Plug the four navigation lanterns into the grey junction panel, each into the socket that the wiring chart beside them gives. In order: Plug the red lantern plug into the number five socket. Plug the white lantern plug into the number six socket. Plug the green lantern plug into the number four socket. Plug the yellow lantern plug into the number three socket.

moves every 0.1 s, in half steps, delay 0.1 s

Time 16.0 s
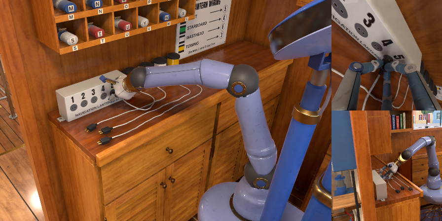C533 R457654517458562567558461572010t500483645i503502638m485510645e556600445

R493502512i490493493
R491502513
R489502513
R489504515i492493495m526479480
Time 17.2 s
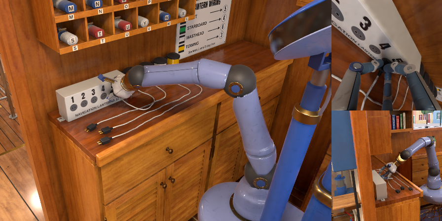C533 R455654519458562566558462572008t500483644i500501636m486511645e554601446

R493502516
R493502516m526480480
R493504516i492494494
R493504514i492494494m526481480
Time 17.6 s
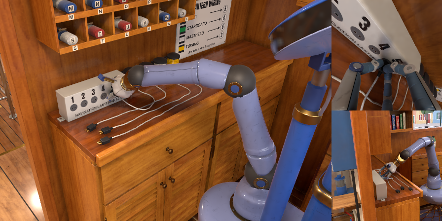C533 R455654519458562566557462572008t500483644i499500635m486511645e554601446

hold
hold
R499504508
R504504504t500517492i494496496m521485486
R504504502t500506497i498498498m507494496
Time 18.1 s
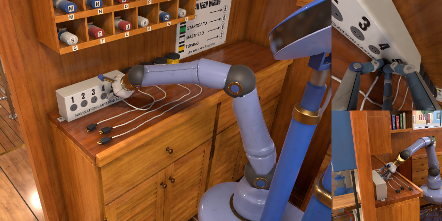C533 R455654519457562566558462572008t500483645i499501636m487512645e554600446

Rt500499500i500500499m499500500
R502502504t500499500i500501500m498500500
Rt500499500i501501500m498500500
Rt500498500i502502501m498500500
Ri503501501m498501500
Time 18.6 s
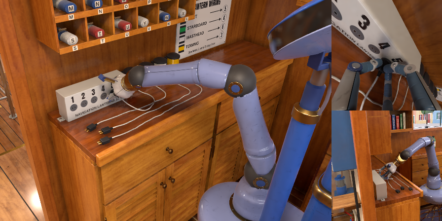C533 R456655519458561567558462572013t500479645i501502636m484513645e555600446

Ri502501500
Rt500500499
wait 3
R504496496
R511486489
R515476481500498500500
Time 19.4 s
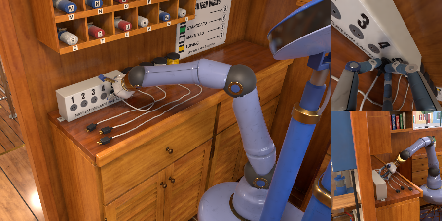C533 R456654519458561567558462572015t500478644i502502636m483514645e556600445

R518472475498486500500
R516474473496472498500t500500501i506504504m499500500
R514478473496466496500t500499502i512507508m497499501
R510484469496464496500t500498502i514507508m496499501
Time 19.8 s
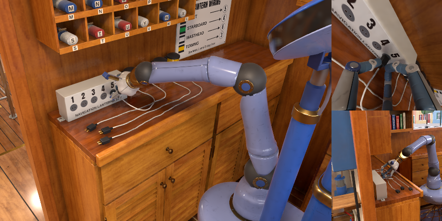C533 R459649514450563560548462579018t500478645i505504638m483514645e564597444

R506488466496462498500t500498501i512506506
R504490468496462498500i508504503
R500494468496462496500t500499500i505502502
R498498466498462496500i503501501m499500500
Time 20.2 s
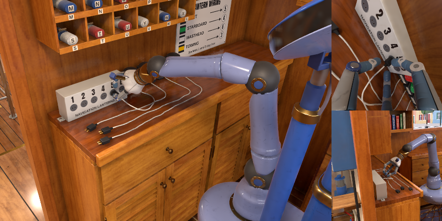C533 R460647506438565544524463590031t500476646i519511646m479513646e571596443

R498500466498462496500
R498500466498464496500
R498498466496462496500
R496498466498462494500
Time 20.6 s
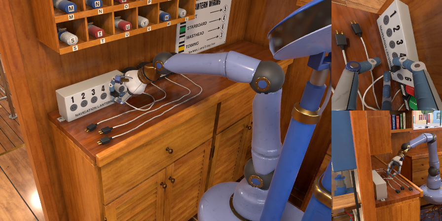C533 R459647498431568526499463593033t500475646i521512646m479513646e573595443

R498498468498462494500
R496500466498462496500
R496500466498462496500
R496502466500462496500
